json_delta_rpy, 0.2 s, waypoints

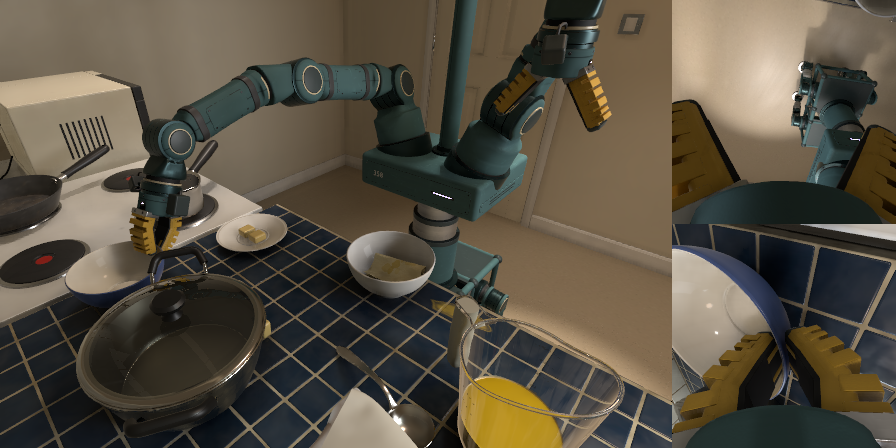R 840 -114 62, 45 13 -88, -85 -25 -47, 2. L 416 365 288, 0 0 -100, 0 -100 0, 85. Camera 1022 540 456, -61 -61 -51, -70 72 -2

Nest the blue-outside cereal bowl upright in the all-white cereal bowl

{"right": {"position": {"x": 0.4, "y": 0.3, "z": -1.3}, "rotation": {"roll": -0.1, "pitch": -0.1, "yaw": 0.1}, "grip": 0.00}, "left": {"position": {"x": 0.2, "y": 0.1, "z": 0.0}}}
